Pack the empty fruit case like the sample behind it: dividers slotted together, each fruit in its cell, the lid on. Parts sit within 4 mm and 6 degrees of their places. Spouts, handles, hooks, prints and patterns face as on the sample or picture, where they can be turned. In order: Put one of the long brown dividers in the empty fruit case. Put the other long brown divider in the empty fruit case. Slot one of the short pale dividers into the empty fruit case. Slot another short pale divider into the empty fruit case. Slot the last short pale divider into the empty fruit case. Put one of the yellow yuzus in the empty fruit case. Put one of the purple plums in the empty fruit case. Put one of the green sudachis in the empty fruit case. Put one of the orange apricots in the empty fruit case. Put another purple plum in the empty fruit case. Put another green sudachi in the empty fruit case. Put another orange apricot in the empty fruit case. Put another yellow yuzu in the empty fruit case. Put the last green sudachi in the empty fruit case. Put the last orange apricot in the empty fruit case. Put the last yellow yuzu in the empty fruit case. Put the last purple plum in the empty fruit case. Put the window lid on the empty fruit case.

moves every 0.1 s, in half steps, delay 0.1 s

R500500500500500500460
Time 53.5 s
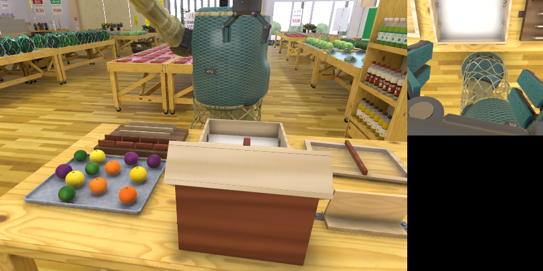C525 R534517469500600500410500544112e423458515

R490508497500504500460
R471518492500512500460
R445532481500522500460
R422546471500532500460
R407556467500540500464
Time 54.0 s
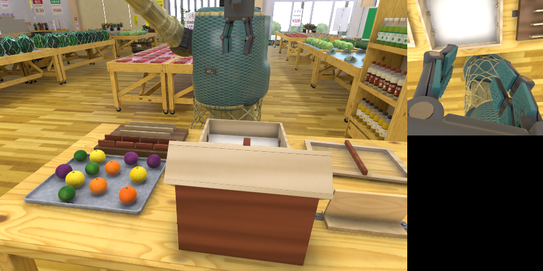C525 R523524465500600500418500558049e415461518

R401560468500542500500
R397562466500544500500
R397562464500544500500
R397562464500542500500
R399562464498542502500
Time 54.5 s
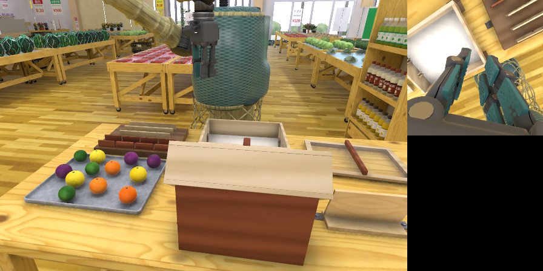C525 R495541455501600500448500585024e398468525

R397564464498544502500
R399562464500544500500
R399560464500544500500
R399562464498542502500
R401564468500542502500
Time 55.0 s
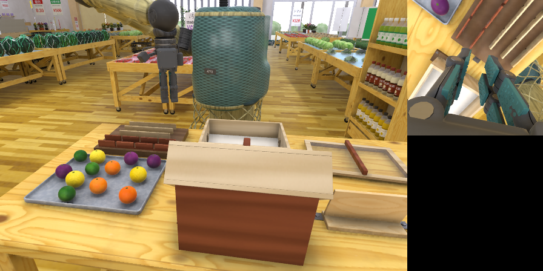C525 R469557446500600500483500599024e388475530

R405566467500540500500
R422574471498534500500
R441582479498524502500
R466574486498514502500
R487556494498506500500
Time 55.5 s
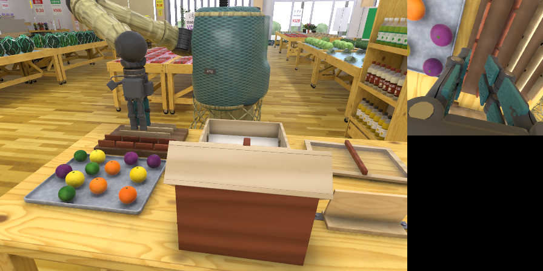C525 R447579439500600500515500599024e380487532

R498532500500502500500
hold
R502500500
hold
hold
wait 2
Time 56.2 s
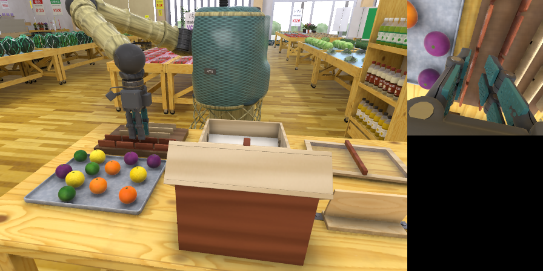C525 R447583438500600500516500599024e380489531

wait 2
R500514500
R500528498
R500536498
R500536498
R500532500
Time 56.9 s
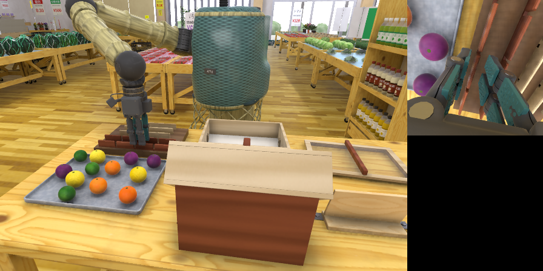C525 R447589438500600500516500599024e380491530

R500524500
R500512500
hold
hold
R500500500500500500476
hold
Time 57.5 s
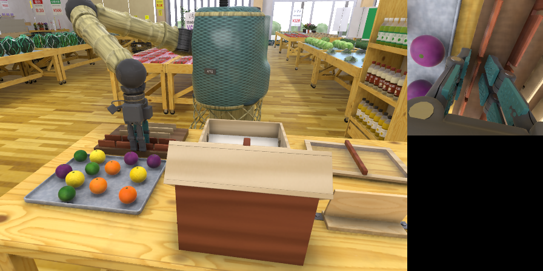C525 R447594438500600500516500599024e380494528

hold
hold
hold
hold
hold
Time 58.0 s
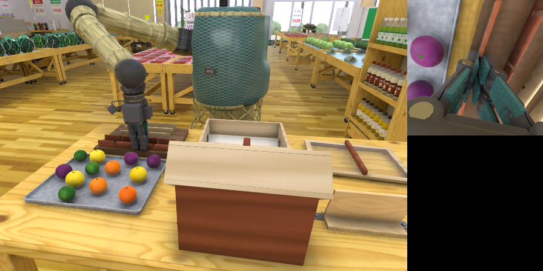C525 R447594438500600500516500599004e380494528

hold
R502482500
R502460500
R506438501
R516426502
R546426500500496502500
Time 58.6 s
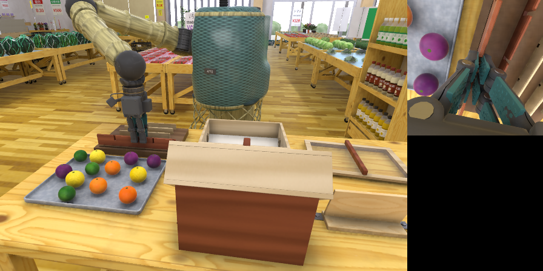C525 R448584438500600500516500599004e380488530

R579434500500492502500
R603460501500492500500
R615484500500490500500
R619498499500490500500
R621500501500490498500
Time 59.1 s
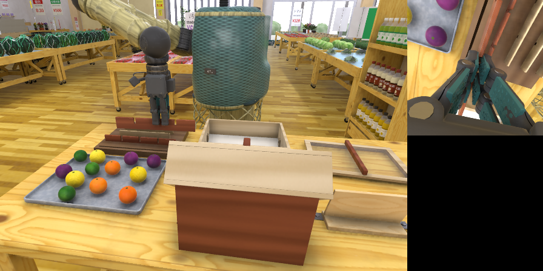C525 R469572439499600500509501600004e391481523

R621500501500490498500
R619500501500490500500
R619500501500492500500
R621500501500490498500
R619500501500490498500
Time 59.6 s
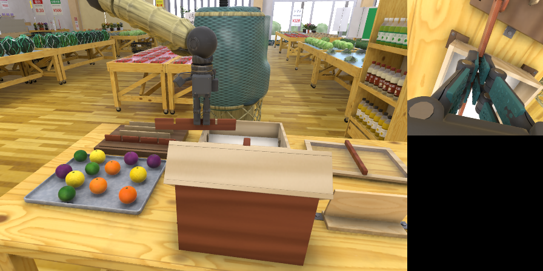C525 R505572439499600500499500600004e416480506

R615500502500490498500
R609502501500490500500
R597506500498492500500
R571508501498494498500
R542510501
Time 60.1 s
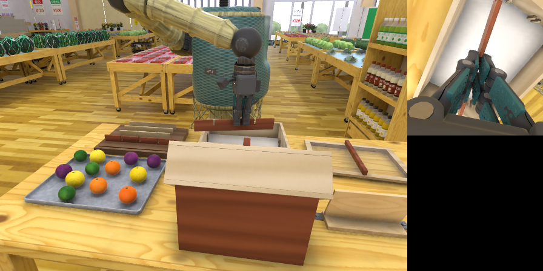C525 R532573439499600500491500600004e434481498

R518508500
R504504500500500500500
hold
hold
hold
hold
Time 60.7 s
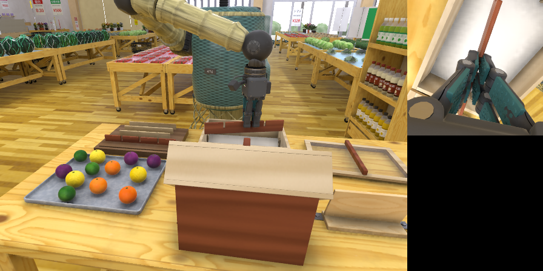C525 R538575439500600499490501599004e438482496

R498500500
hold
hold
hold
R502512500500504500500
R502524500500508500500
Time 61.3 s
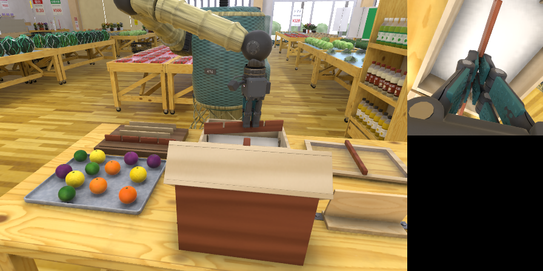C525 R538575439500600499490501600004e438483496

R502530498500518500500
R501530496500526500500
R500530496500528500500
R500530496500528500500
R500530496500518500500
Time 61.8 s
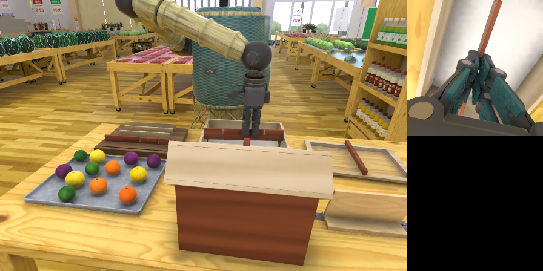C525 R538583439499600500508500600004e440485495

R500532498
R500532500
R500528500
R500524502
R500518502
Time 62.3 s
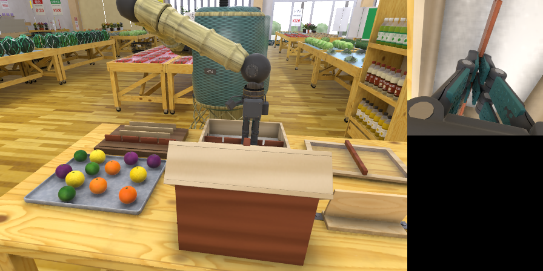C525 R538591438499600500516500599004e441488493

hold
R500502500
hold
hold
R500500500
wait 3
R500500500500500500510
hold
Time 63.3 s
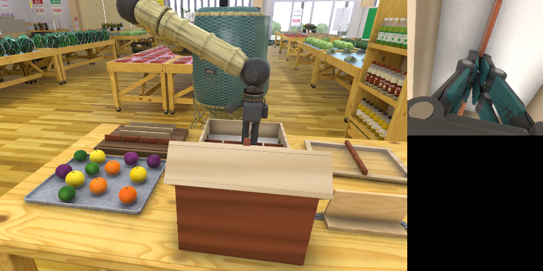C525 R538594438500600500516500599005e441490492

hold
hold
R500490500
R500470500
R492448501
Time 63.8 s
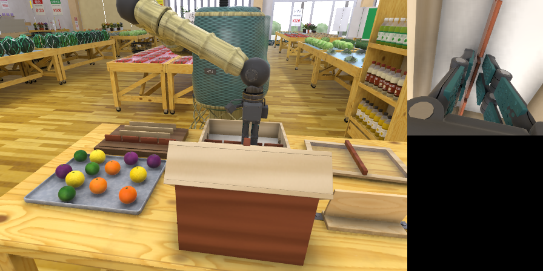C525 R538593438500600500516500599016e441489493

R470428504
R442430507500500500508
R407462514
R383490517
R371500516
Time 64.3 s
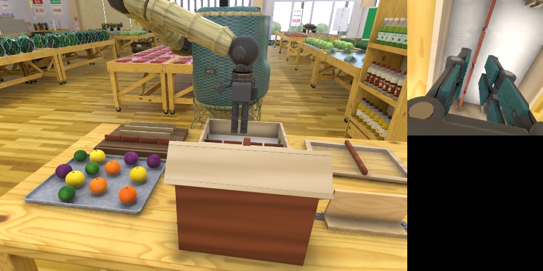C525 R526578440500600499516501599024e429481500

R373502518
R375500517
R375500516
R371500516
R373500518
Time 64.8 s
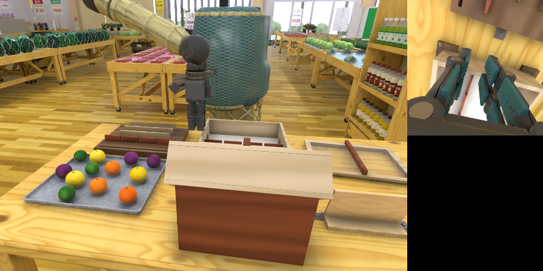C525 R491578444500600499516501599024e402481515

R375500517
R379504515
R385508514
R403516514
R442526507
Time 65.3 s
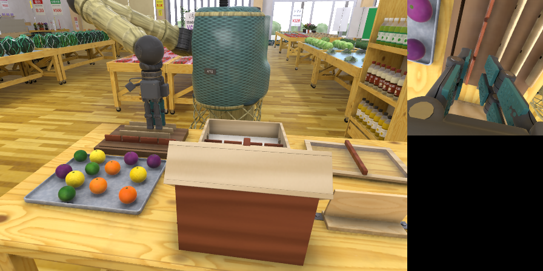C525 R454580449500600500516500599024e378484536

R474528503
R494518501
R500504500
hold
hold
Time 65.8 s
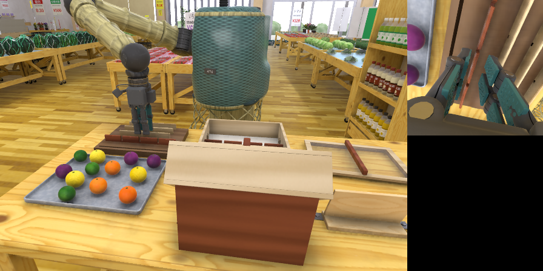C525 R448584449500600500516500599024e376486537

hold
hold
R504498500
hold
hold
hold
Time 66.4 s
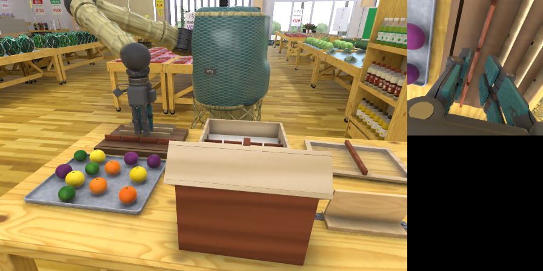C525 R449584449500600500516500599024e376486536

R500514500
R500528500
R500536500
R500534500
R500528502
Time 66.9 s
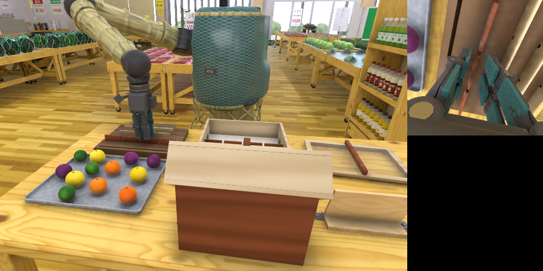C525 R448591449500600500516500599024e376489534

R500524502
R500514500
hold
hold
R502498500500500500476
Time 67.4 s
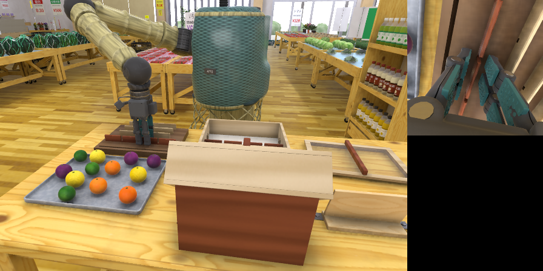C525 R448594449500600500516500599024e376491534

hold
hold
hold
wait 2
R500482500
R502462500
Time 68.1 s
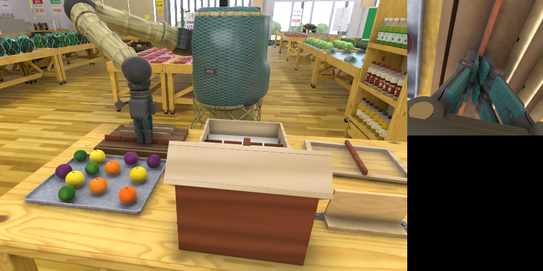C525 R448594449500600500516500599004e376491534

R506438501
R516424502500498500500
R547424502500496500500
R583434506500494500500
R608462507502492502500
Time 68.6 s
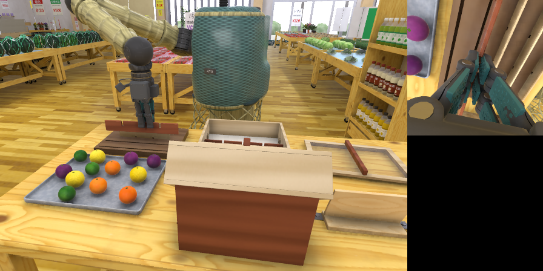C525 R453578450500600499514501599004e378482536

R618486506502490500500
R622500507500490500500
R620500509500490498500
R620500509500490498500
R620500507500490498500
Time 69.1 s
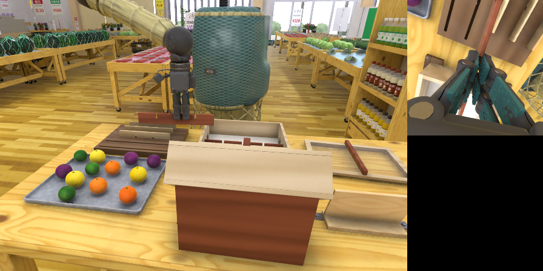C525 R485573452499600500506500600004e395476522

R620500507500490500500
R620498507500490500500
R620498509500490498500
R618500510500490498500
R612502508498492498500
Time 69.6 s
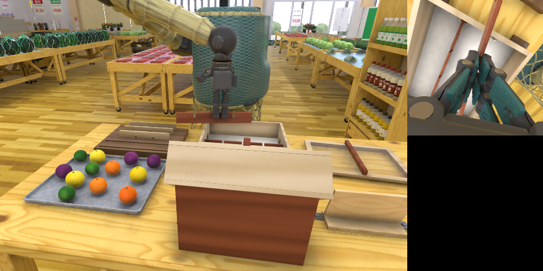C525 R517573454499600500496500600004e418475507

R597506506498492500500
R571510505
R543512503500496498500
R518508500
hold
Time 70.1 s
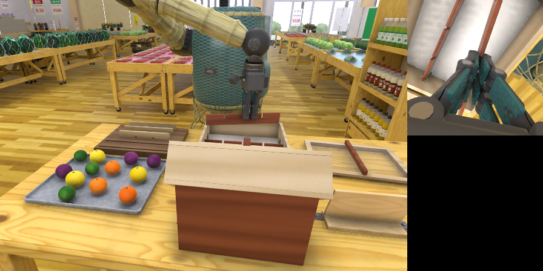C525 R541575456500600500489500599004e436477499

hold
hold
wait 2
R498500502
hold
R498500500
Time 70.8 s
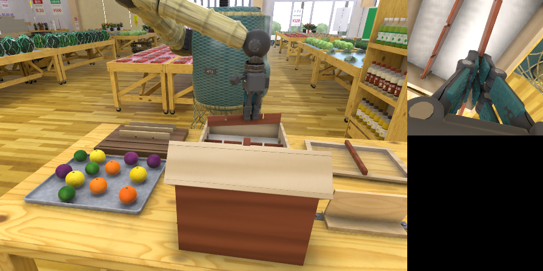C525 R541575456500600500489500599004e436477499

hold
hold
R500512500500504500500
R500524498500510500500
R501530496500518500500
R501528496500526500500
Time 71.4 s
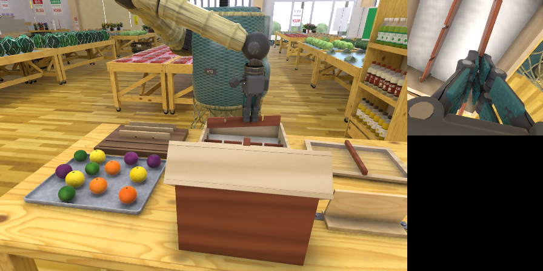C525 R540579456500600500495500600004e437478498

R501528496500530500500
R500528496500528500500
R500532496500516500500
R500534498
R500532500
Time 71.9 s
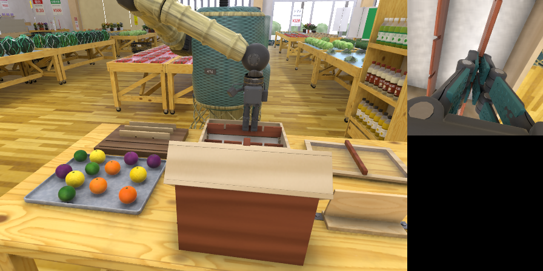C525 R541587455500600500516500599004e440481496

R500528502
R500522502
R500516500
R500510500
hold
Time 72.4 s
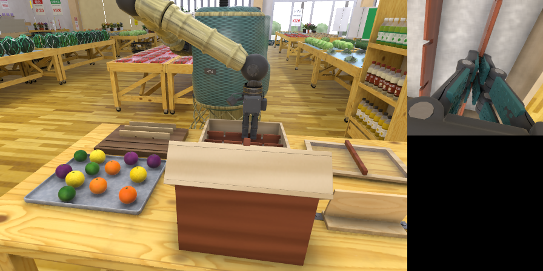C525 R541593455500600500515500599004e440483495

hold
R500502500500500500510
hold
R500500500
hold
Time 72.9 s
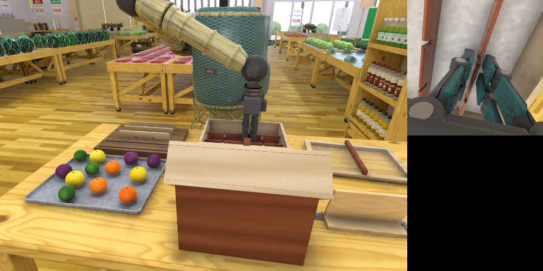C525 R541594455500600500515500599016e440484495

R500488500
R500468500
R492446501
R476424503
R448432504500500500508
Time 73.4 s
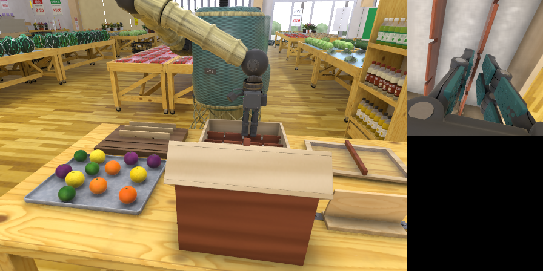C525 R540587455500600500515500599016e439480497

R410466507
R386492508
R378500509
R380502509
R380500509
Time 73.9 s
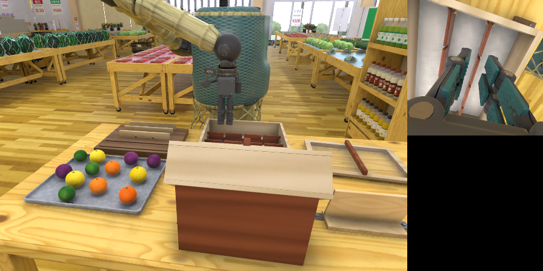C525 R512578457500600499515501599024e412475511

R380500509
R380500511
R380500509
R380500509
R382500509
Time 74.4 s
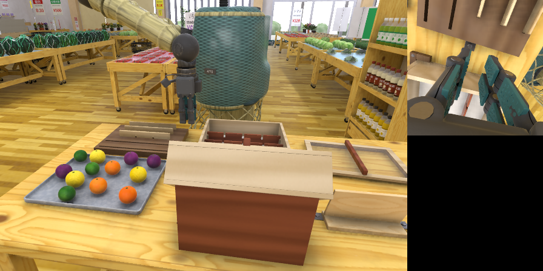C525 R483578459500600500515500599024e392477524

R382500509
R388502508
R396510507
R422520506
R454530504
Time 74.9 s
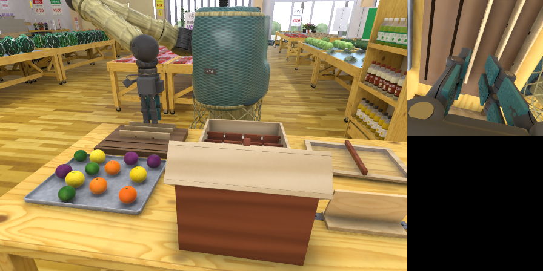C525 R449580461500600500516500599024e372482545

R482526502
hold
hold
R502500500
hold
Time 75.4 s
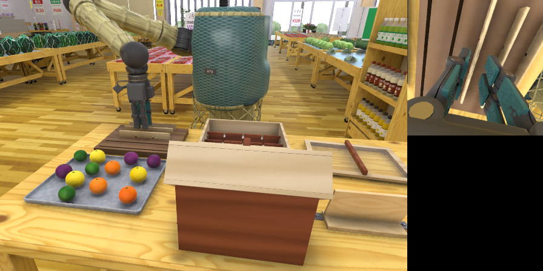C525 R445584461500600500515500599024e371483545

hold
hold
R502498500
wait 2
R502500500
hold
R500502500
R500514500
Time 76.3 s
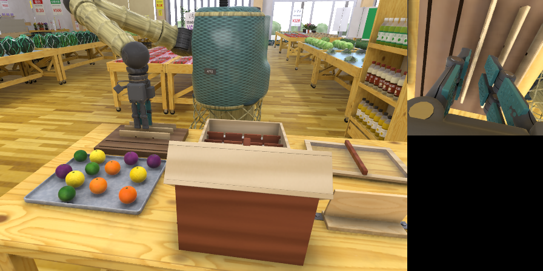C525 R445584461500600500515500599024e371483545

R500526500
R502534500
R502534500
R500528500
R500522500
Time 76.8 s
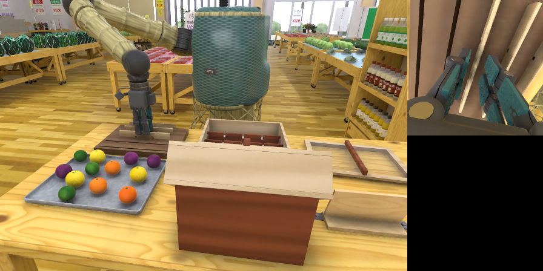C525 R445591461500600500515500599024e371486543

R500514500
hold
hold
R500498500500500500476
hold
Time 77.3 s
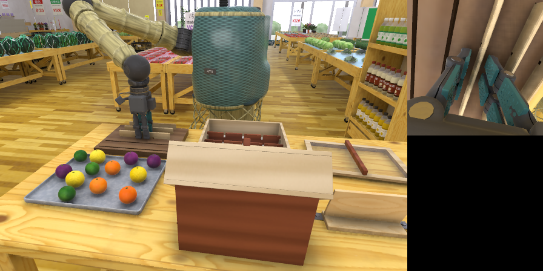C525 R445594461500600500515500599023e371488542

hold
R502500500
hold
hold
hold
R500482500
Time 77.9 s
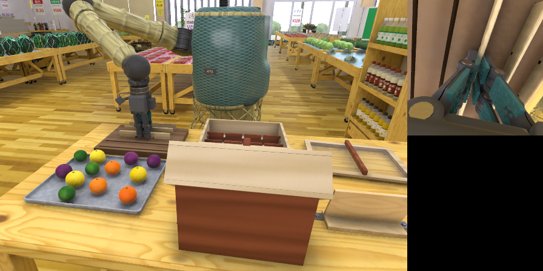C525 R445594461500600500516500599004e371488542

R502460500
R506438499500498500500
R518424498500494500500
R549424492500482500500
R583436486500470500500
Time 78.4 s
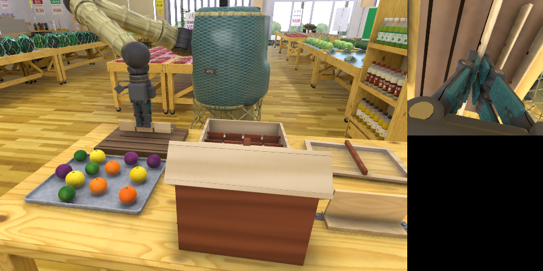C525 R447582461500600500514500599004e372482545

R605464483500462502500
R617488482500458500500
R620498479500456500500
R618500479500456500500
R621500481500454498500
